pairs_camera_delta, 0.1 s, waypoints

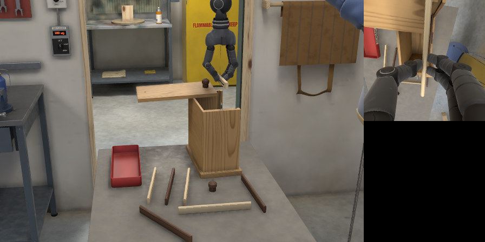R 143 -167 1744, 2 95 32, 98 -8 16, 4, tips 0 -14 176, 15 13 178, -15 13 178. Base. Camera 797, -1 -94 -34

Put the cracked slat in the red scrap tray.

position x=-75 y=-12 z=-18 rotation rx=+0.2 ry=+0.0 rz=-0.1 grip=-4 thumb thumb_x=+0 thumb_y=+15 thumb_z=-7 index index_x=+0 index_y=-13 index_z=-5 middle middle_x=+0 middle_y=-13 middle_z=-5 | base forward=+0 left=+0 turn_left=+0.0
